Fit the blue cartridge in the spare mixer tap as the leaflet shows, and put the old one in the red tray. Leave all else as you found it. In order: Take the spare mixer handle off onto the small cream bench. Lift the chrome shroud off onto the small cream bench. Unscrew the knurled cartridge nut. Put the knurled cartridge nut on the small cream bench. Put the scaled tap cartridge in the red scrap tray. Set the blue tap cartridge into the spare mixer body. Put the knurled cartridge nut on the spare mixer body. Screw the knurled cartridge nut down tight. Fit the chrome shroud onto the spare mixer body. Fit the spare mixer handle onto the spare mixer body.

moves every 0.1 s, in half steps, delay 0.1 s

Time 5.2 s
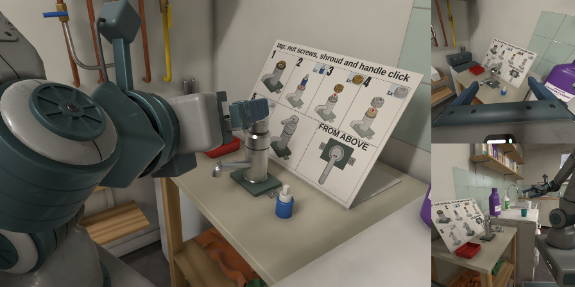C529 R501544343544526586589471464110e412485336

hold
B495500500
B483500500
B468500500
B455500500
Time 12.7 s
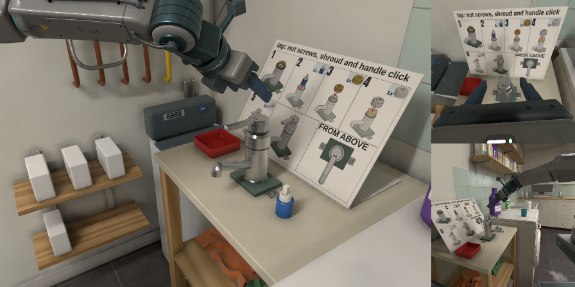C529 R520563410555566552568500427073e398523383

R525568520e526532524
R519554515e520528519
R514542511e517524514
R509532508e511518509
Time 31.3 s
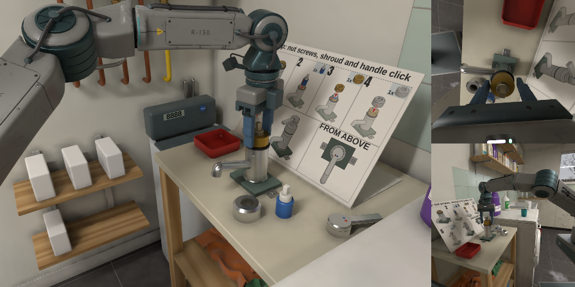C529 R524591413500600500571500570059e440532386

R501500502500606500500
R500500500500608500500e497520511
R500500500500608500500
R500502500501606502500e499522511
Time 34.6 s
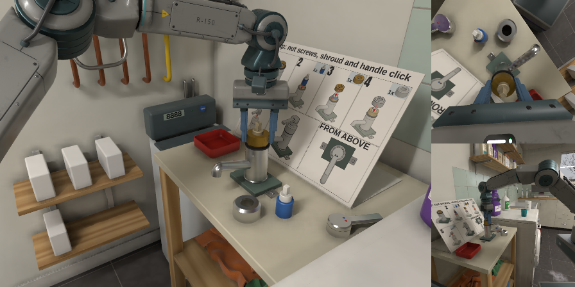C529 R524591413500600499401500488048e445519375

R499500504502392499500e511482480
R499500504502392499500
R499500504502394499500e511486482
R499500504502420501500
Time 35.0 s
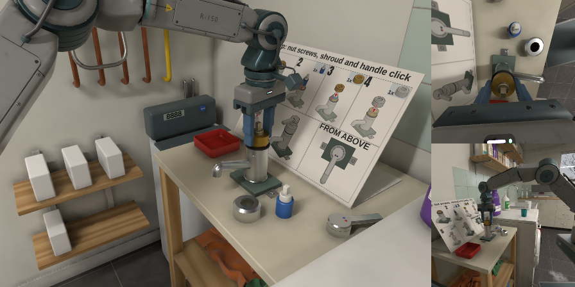C529 R524591413501600499432500427048e447516372

R497500505502462501500
hold
hold
R500500500500500500500
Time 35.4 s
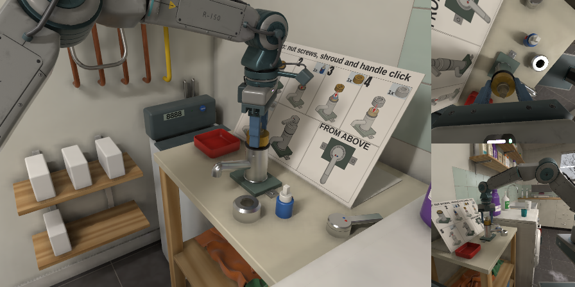C529 R524591413501600499463499407048e448515370

hold
hold
hold
R498500501500500500510
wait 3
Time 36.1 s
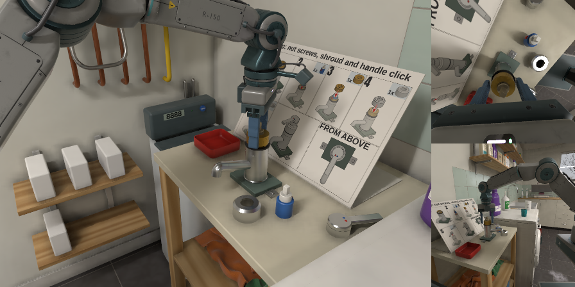C529 R524591413501600499463499407058e448515370

R500500500500506500500
R501500502502542499500
R499500502502584501500
R498500501501604502500e487516520
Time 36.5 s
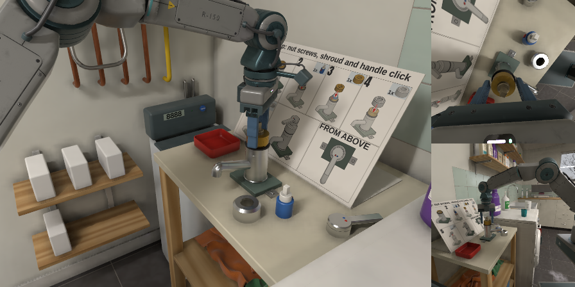C529 R524591413501600500452500412058e448515371

R500500500500606500500
R501500502500606500500
R500500500501608502500e490520522
R502500499501608502500
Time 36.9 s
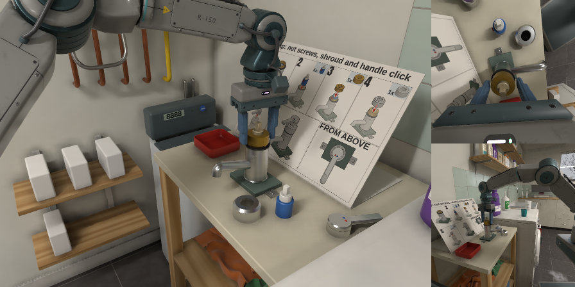C529 R524591413500600500402500482058e444519376

R500500500498608501500
R499500498498608501500e491520519
R500500500501608502500
R500500500501606502500e493520517
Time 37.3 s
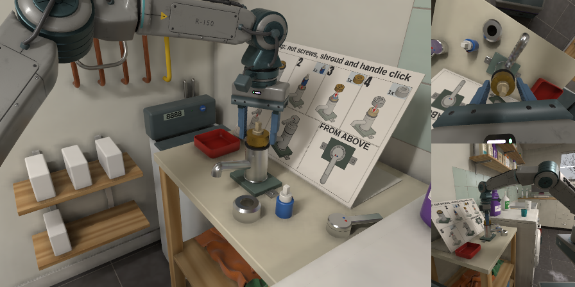C529 R524591413500600499419501558058e442523380

R501500498500606500500
R500500500500608500500e491522517
R500500500501608502500
R500500500501608502500
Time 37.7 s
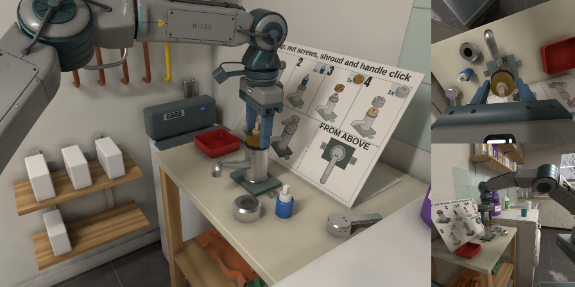C529 R524591413500600500485500599058e441528383

R500500500500608500500e493522517
R500500500500606500500
R500502500500606500500
R501500498501608502500e497522511
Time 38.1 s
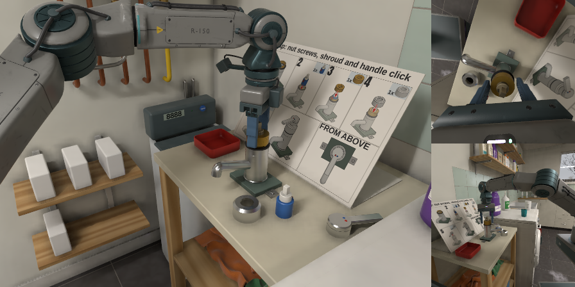C529 R524591414500600500552500585058e440531385

R500500500501608502500
R501500502500608500500
R500498500500608500500e495520512
R500500500501606502500
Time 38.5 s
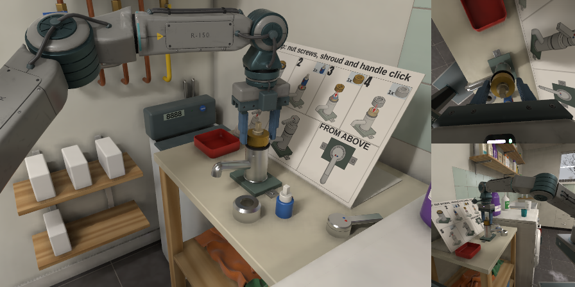C529 R524591413500600500598500521058e439535388

R500502500501602502500
R502500499500568500500
R500500500500526500500
R500500500
